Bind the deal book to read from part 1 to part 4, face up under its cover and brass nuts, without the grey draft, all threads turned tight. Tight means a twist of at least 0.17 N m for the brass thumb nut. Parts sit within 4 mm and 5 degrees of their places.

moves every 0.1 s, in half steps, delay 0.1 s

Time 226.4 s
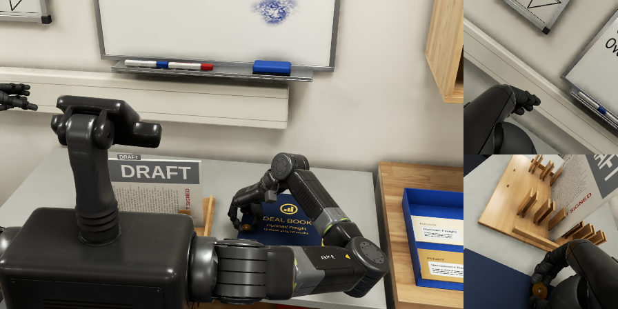C530 R509720539500600499407500536014t514533623i523560624m506565625r490543556l478542551e566691467 L374639565585530543544501410096t515512623i521394624m504394625r487393622l472396602e337694484

R503496503502520499500
Rt508525491i498493498m498487495
R503498503
hold
hold
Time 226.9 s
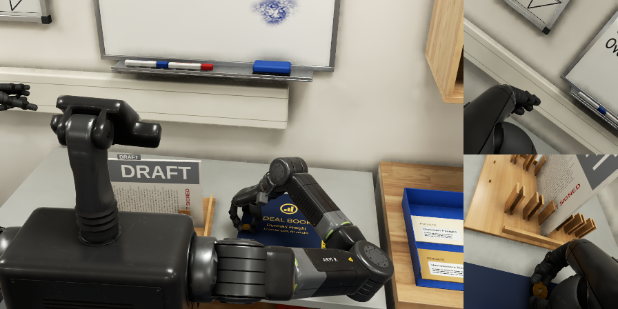C530 R509720539500600500413500549014t513533624i523560624m506565625r490543556l478542551e567691464 L374639565585530543544501410096t515512623i521394624m504394625r487393622l472396602e337694484

R503498503500512500500t509524490i499492497m500486494
R503498503500524500500
R503498503500530500500
R503498503502530499500
R505498503502520499500
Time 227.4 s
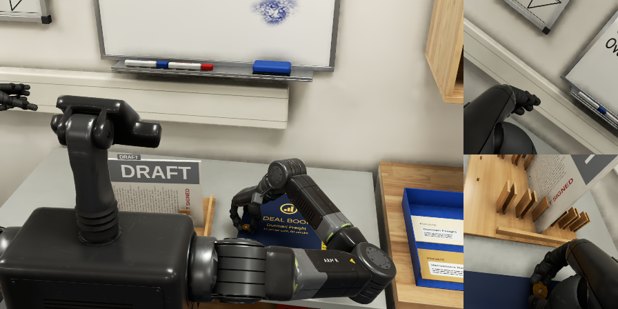C530 R509720539500600499420500560014t515533624i524559624m507565625r490543556l478542551e568691463 L374639565585530543544501410096t515512623i521394624m504394625r487393622l472396602e337694484

hold
R505498503
hold
hold
R505498503500514500500
R505498503500524500500
